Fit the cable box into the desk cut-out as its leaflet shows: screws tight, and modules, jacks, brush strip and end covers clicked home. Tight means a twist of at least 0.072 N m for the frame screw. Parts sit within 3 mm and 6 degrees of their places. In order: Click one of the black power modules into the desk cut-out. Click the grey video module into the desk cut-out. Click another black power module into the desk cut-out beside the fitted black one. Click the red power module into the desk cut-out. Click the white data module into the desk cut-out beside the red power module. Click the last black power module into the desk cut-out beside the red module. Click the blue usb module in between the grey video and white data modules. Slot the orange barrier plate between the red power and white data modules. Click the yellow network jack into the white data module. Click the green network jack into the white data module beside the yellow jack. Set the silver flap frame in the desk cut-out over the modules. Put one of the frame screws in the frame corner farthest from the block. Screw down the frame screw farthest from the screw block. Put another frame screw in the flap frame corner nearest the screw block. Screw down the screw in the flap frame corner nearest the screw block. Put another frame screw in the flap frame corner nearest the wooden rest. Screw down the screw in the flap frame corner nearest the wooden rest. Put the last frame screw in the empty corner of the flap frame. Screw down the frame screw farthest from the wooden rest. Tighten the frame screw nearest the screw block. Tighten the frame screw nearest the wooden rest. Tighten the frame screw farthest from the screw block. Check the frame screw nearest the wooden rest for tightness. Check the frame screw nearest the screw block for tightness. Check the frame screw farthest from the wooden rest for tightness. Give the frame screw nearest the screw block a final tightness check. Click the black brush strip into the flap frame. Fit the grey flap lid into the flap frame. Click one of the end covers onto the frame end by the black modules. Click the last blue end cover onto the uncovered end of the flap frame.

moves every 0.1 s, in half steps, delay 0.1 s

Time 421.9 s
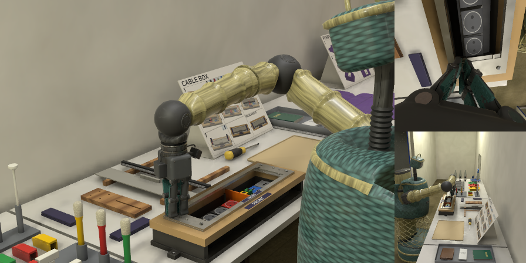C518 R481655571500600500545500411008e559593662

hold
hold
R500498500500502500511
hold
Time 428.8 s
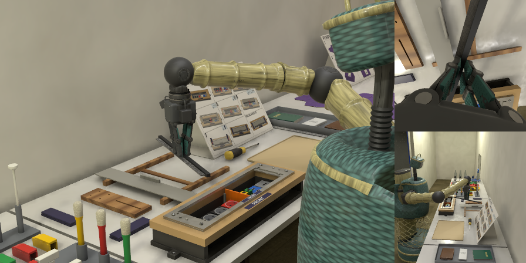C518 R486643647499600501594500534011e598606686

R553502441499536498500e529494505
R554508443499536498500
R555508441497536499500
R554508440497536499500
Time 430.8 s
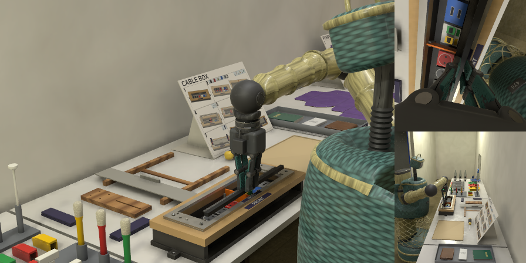C518 R528650597500600500579500439011e613588682

hold
hold
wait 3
R498504501505502511500
R496508500511502521500
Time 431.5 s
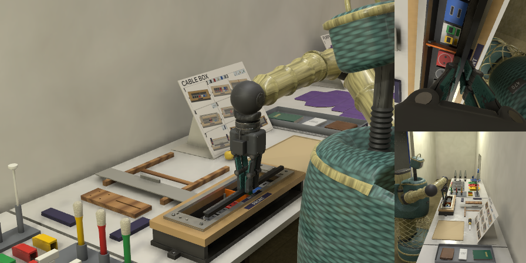C518 R528650597499600501579501439011e613588682

R497510499508500516500
R500512500
R501510502
R502504503
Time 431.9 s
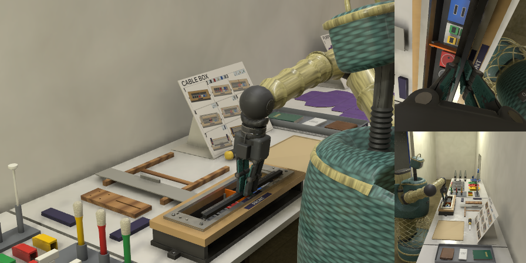C518 R527653598490599505578511439011e615588682

R501500502
R502500503
R501502502
R502504499502500499500
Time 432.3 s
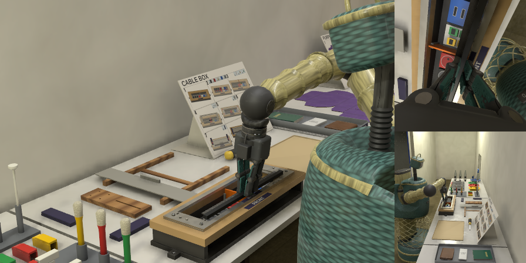C518 R528653598490599505578511439011e616588683

hold
R500504500502500499500
hold
R502504499502500499500
R502504496
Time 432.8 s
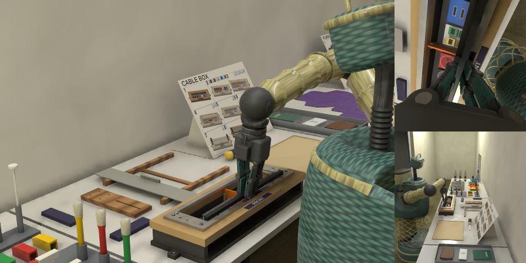C518 R528654598491599506578511439011e615588682

R502504496501500497500
hold
R501500497501500497500
R502498499496500493500
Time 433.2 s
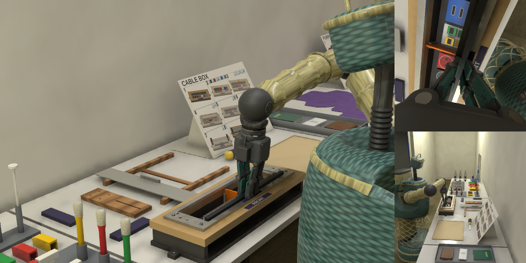C518 R528654598492600505579509439011e614588682

R498500501491500489500
R497500499491500489500
R496500500495500492500
hold
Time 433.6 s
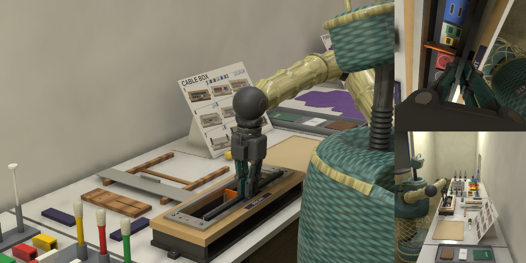C518 R528654598498600501579502439011e613589683

hold
R498508501e496512505
R500514500e494516506
R500520500
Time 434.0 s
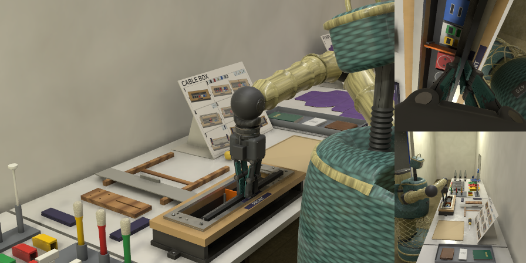C518 R528654598500600501579501439011e612590683

R500526500
R500528500
R498526501
R498514501
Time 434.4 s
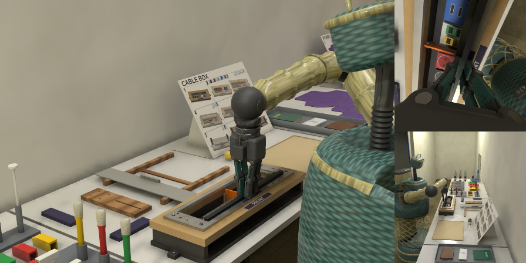C518 R528654598499600501579501439011e612590683

R498504501
R500502500
R500502500
hold
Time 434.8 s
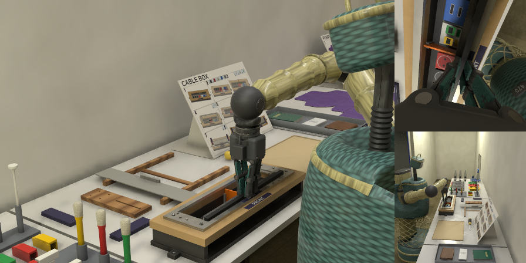C518 R528654598500600500579500439011e613590683

hold
R497508499
R497514499
R498520501
R498526501
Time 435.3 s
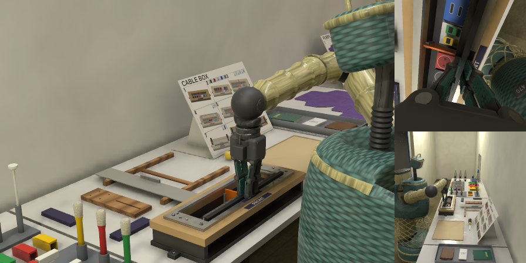C518 R528654598499600500579500439011e613591683

R497530499
R497536499
R497538499
R497534499
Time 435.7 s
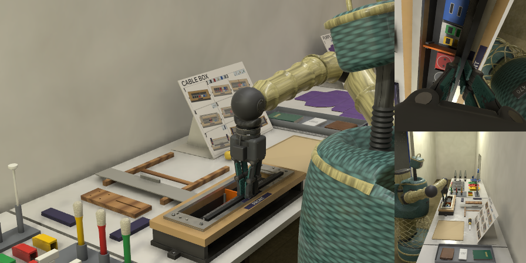C518 R528655598499600500579501439011e613590683

R497518499
R497502499
R497498499
R497496499
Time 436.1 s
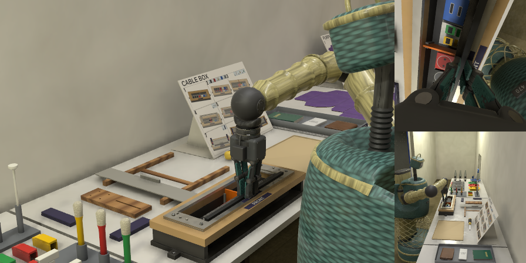C518 R528654598500600500579500439011e613590683

hold
hold
R497496499499500498511
hold
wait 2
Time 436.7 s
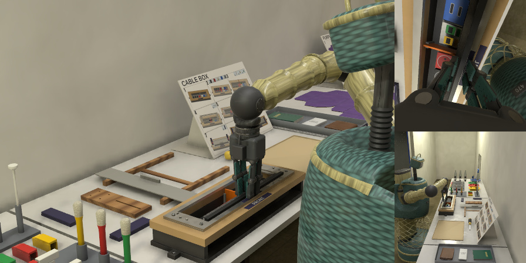C518 R527654598500600500579500439022e613590683

R500500500
hold
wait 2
R497478502e502496499
R493458507501496502500e504490495
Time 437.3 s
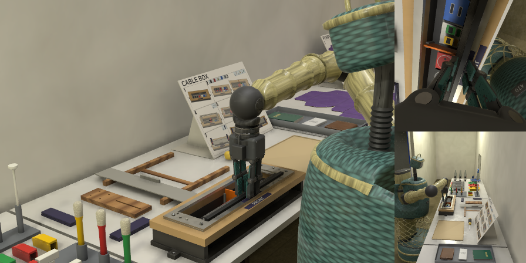C518 R527652598500600500579499439022e613589683

R482460516501488502500e501496497
R469474526500480500500
R456490539499472498500
R449500546500466500500
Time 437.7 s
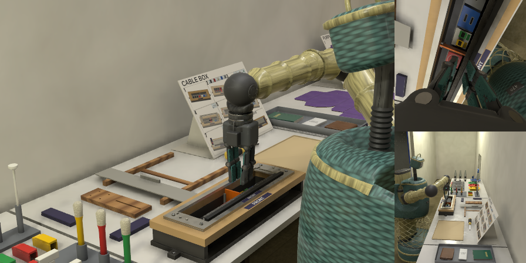C518 R521646604500600500587500451022e612591683

R446504549500464500500
R445504551502464499500
R445506551501464502500e473532505
R445506551501466502500e477534508
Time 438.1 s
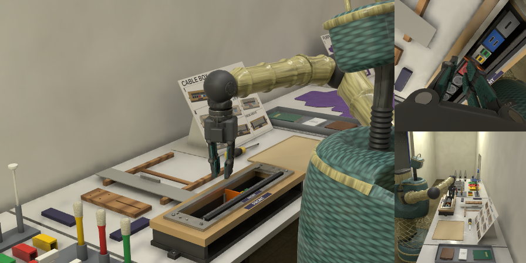C518 R508646615500600500597499477022e606597685

R447506550501466502500
R444504550501464502503
R444504550501464502500
R444504550501464502500
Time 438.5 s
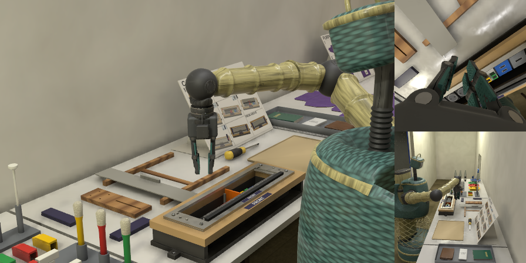C518 R498647625500600499600500500026e602602685

R444506550500464500500
R446504549502464499500e466524498
R445504551501464502500
R444506550501464502500
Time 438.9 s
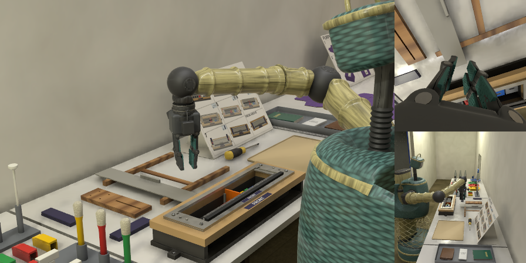C518 R485648636501600499596499528025e595606685

R444504550501464502500
R444504550501464502500
R445504551501464502500
R446502549501464502500
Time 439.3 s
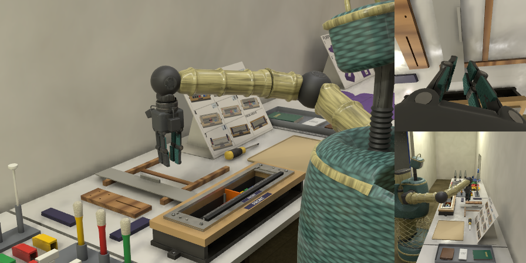C518 R472649649501600499583500556025e585611683

R446502546501466502500
R450504544501470502500
R461504536501474502500
R469502526503480501500e476512492
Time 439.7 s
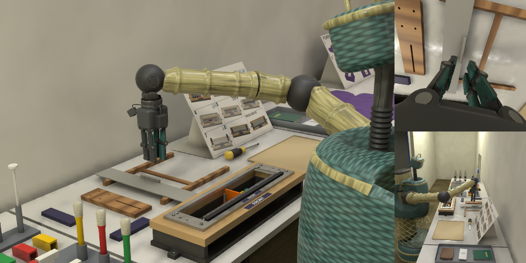C518 R461650659501600499567500574025e578612680

R478500518503486501500e481506493
R486500511501492502500e491502496
R493498504501496502500
hold
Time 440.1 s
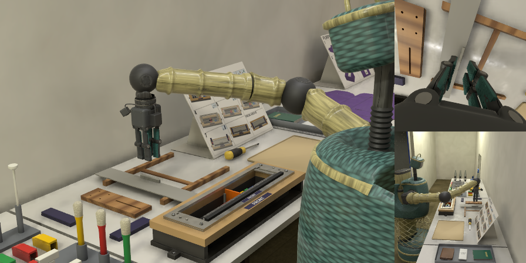C518 R458650662500600500562500579025e575614679

hold
hold
hold
R500516500
R502536499
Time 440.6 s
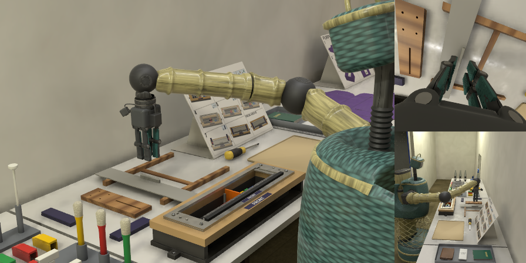C518 R457651662500600500562500579025e575614679

R502554499
R502558499
R500552500
R500540500
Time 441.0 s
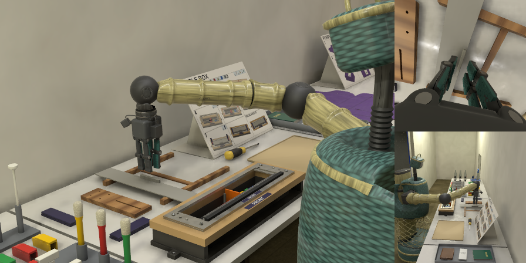C518 R458662662500600500562500579025e576620681

R500526500
R500518500500502500500
R500510500
hold
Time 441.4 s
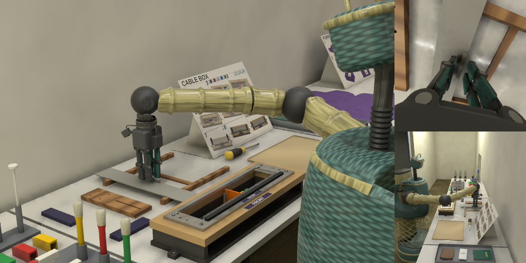C518 R458668662500600500562500578025e576622681

hold
R502500499500500500475
hold
R500500500
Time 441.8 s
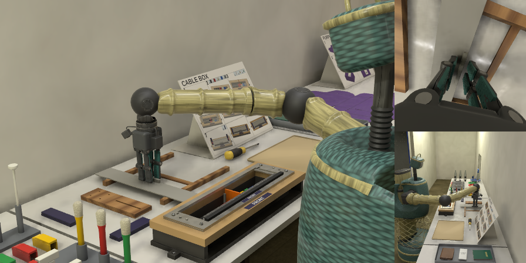C518 R458668662500600500562500578017e576622681

hold
hold
hold
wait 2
R502474499
